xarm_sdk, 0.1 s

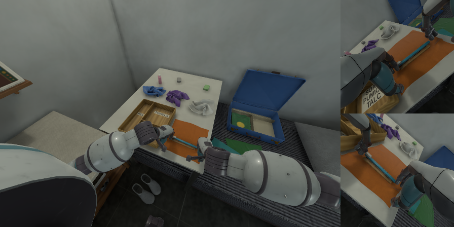R 480 -32 43, -1 0 -100, 98 19 -1, 48, tips 21 24 153, 30 93 155, 6 92 155. L 479 179 42, -2 0 -100, -98 22 2, 48, tips 21 -24 153, 30 -92 154, 6 -92 155. Base. Head 22 49. Camera 173 29 689, 61 25 -75, 37 -93 0
right.set_servo_cartesian([479.7, -31.9, 42.7, -179.4, -0.1, 100.7])
right.set_gripper_position(345)
right.move_thumb(21.3, 23.7, 153.0)
right.move_index(29.6, 92.5, 154.6)
right.move_middle(5.8, 92.4, 154.6)
left.set_servo_cartesian([479.0, 178.8, 42.4, 179.0, -0.1, -102.6])
left.set_gripper_position(341)
left.move_thumb(21.2, -24.1, 153.0)
left.move_index(29.9, -92.3, 154.3)
left.move_middle(5.5, -92.2, 154.6)
base.move(0.0, 0.0, 0.0)
head.move(21.9, 48.7)

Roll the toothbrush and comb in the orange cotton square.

right.set_servo_cartesian([479.1, -33.2, 39.8, -179.4, -0.1, 100.7])
right.set_gripper_position(337)
right.move_thumb(21.5, 23.9, 153.0)
right.move_index(29.6, 91.5, 154.6)
right.move_middle(5.8, 91.4, 154.6)
left.set_servo_cartesian([478.1, 178.4, 39.4, 179.0, -0.1, -102.6])
left.set_gripper_position(340)
left.move_thumb(21.2, -25.1, 153.0)
left.move_index(29.9, -92.3, 154.2)
left.move_middle(5.5, -92.0, 154.9)
base.move(0.1, 0.0, 0.0)
